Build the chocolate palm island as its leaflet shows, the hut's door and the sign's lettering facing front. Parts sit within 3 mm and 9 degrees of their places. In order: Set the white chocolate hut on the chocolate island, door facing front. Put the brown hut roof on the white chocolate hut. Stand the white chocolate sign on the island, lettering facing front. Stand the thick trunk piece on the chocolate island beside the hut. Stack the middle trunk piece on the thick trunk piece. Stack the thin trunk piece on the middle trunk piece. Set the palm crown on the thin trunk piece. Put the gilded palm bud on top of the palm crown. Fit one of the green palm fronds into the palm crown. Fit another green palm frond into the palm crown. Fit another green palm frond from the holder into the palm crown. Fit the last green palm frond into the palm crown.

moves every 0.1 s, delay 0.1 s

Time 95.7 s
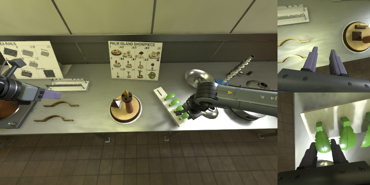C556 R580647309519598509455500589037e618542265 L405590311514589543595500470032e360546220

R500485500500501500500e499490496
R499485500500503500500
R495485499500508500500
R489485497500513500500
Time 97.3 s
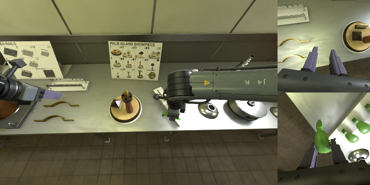C556 R546624298521597492536500593037e591524273 L405591311514589543595500470032e360546220

R468489490500519500500e482498505
R468489490500518500500e483499504
R467490490500518500500e480493500
R467490491499519500500e480492499
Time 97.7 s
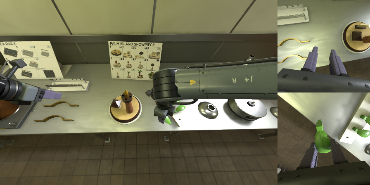C556 R533622288518597486561500579037e583524269 L407593306514589543595500470032e362549215

R468489491499519500500e483497502
R468489491500519500500e486502504
R467490490500519500500e487503504
R467490490500519500500
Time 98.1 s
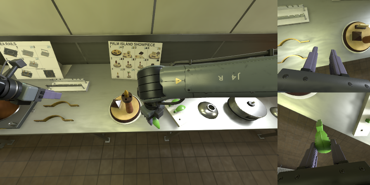C556 R519617284514597481581500559037e575522270 L407593306514589543595500470032e362548215

R467489491500519500500e486501502
R467489491499519501500e485496498
R467489491499519501500e485497499
R468490491500518500500
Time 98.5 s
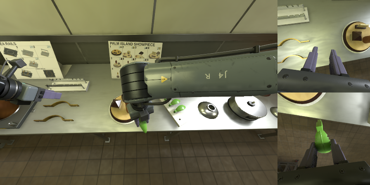C556 R503610285508597478594500533037e567519275 L405591311514589543595500470032e360546220

R467490491500518500500
R467490491500519500500
R467489491500519500500
R468489492500519500500
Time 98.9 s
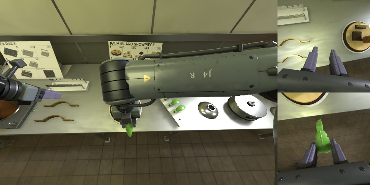C556 R492609276502597476600500509037e561523271 L407593306514589543595500470032e362548215

R469490493499519501500
R470490494499519501500
R473490497500519500500
R475491499500519500500
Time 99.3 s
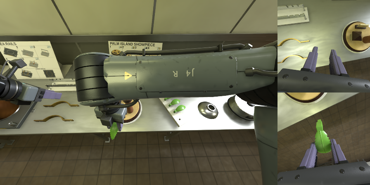C556 R476603273494597476597500476037e554526272 L407593306514589543595500470032e362548215

R478491502500519501500e491498497
R481491504500518500500e493493494
R484491507500518500500e494495495
R486492510500519501500
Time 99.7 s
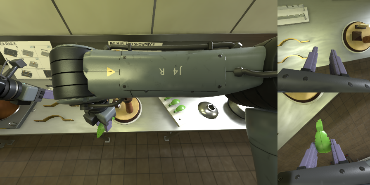C556 R465597278488597479586500449037e548523276 L405591311514589543595500470032e360546220

R489492513500519501500
R492493516500519500500
R495493519500518500500
R498493521500518500500
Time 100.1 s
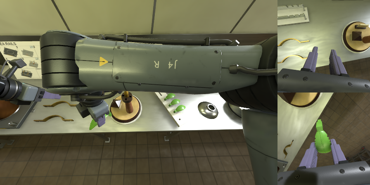C556 R460593284482597483568500427037e546524276 L405591311514589543595500470032e360546220

R501494524500519501500e504498500
R504494527500519501500e506494498
R507494529500519500500e506495498
R509495531500519500500
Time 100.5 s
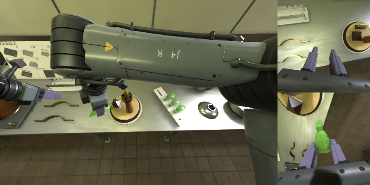C556 R460591294477597489544500410037e548523276 L405591311514589543595500470032e360546220

R510496532501519500500
R510496532501519500500
R510498531500518501500
R510500529500518501500
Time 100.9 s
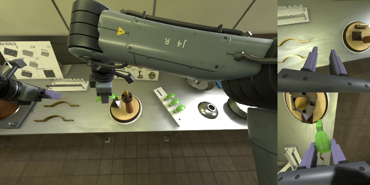C556 R465591303475597496517500401037e551526272 L407593306514589543595500470032e362548215

R509503525500517500500
R506505519500515500500e500500500
R503507511501511500500e501498499
R502506505501507500500e502499500
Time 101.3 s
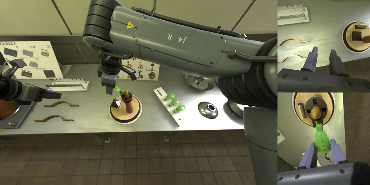C556 R468590319474596502491500400037e551525278 L405591311514589543595500470032e360546220

R501504502e501500501
R500501501500501500500
hold
hold
